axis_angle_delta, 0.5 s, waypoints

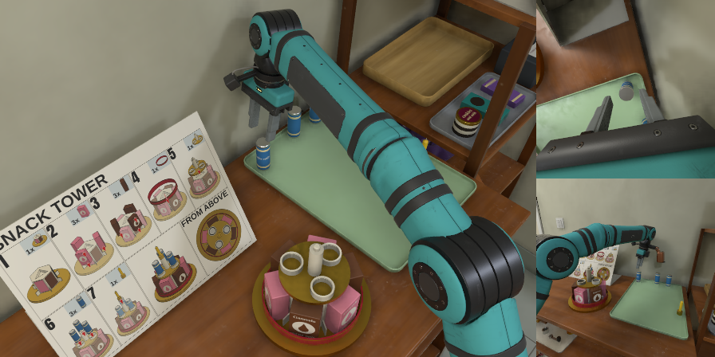R 968 -165 125, -1 17 -98, 100 0 -1, 47. Camera 305 364 918, 51 -42 -75, -64 -77 -1

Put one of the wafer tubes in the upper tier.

position: -0.1 0.0 -5.4
